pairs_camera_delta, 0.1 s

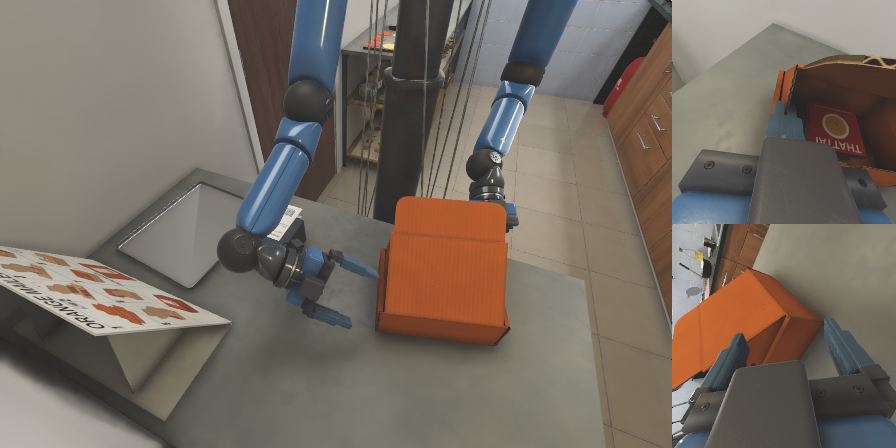R 39 135 561, 88 41 23, -45 87 17, 94. L 311 74 609, -10 92 -38, -99 -9 6, 2. Base. Camera 610, -2 -68 -73

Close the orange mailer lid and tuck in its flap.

R: position x=+40 y=+5 z=-3 rotation rx=+0.6 ry=-0.5 rz=-0.3 | L: position x=+0 y=-1 z=+0 rotation rx=-0.2 ry=-0.1 rz=+0.2 grip=-2 | base forward=+0 left=+0 turn_left=+0.0
